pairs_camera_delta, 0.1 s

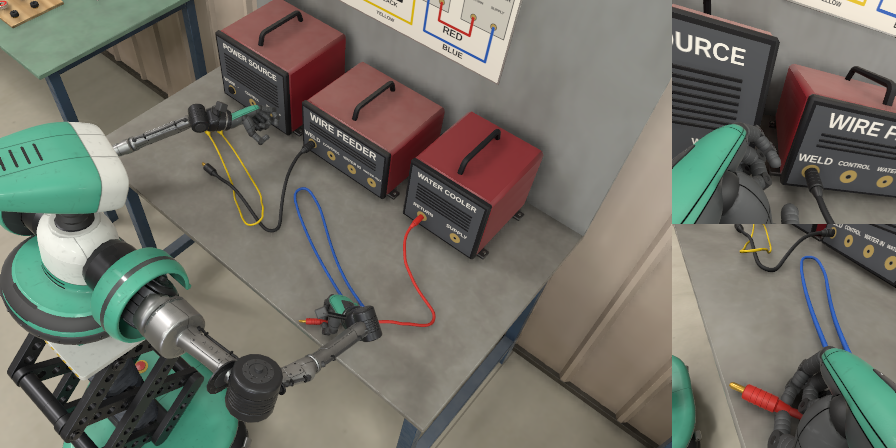R -32 250 1579, -44 59 68, -3 -77 64, 0, tips 18 35 106, 19 55 107, 7 44 67, -10 41 60, -21 40 54. L -179 -265 1826, 76 58 29, -44 79 -42, 25, tips 16 -19 107, 17 -74 108, 6 -44 75, -10 -40 66, -22 -39 60. Base. Camera 1398, 2 -61 -79

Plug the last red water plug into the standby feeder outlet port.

R: position x=+0 y=+1 z=+0 rotation rx=-0.1 ry=-0.1 rz=+0.1 thumb thumb_x=+1 thumb_y=+9 thumb_z=-5 index index_x=+2 index_y=-9 index_z=-4 middle middle_x=+0 middle_y=+0 middle_z=-3 ring ring_x=+0 ring_y=+1 ring_z=-2 little little_x=+0 little_y=+1 little_z=-2 | L: position x=+0 y=+0 z=+0 grip=-1 thumb thumb_x=+0 thumb_y=+0 thumb_z=+0 index index_x=+0 index_y=+0 index_z=+0 middle middle_x=+0 middle_y=+0 middle_z=+0 ring ring_x=+0 ring_y=+0 ring_z=+0 little little_x=+0 little_y=+0 little_z=+0 | base forward=+0 left=+0 turn_left=+0.0
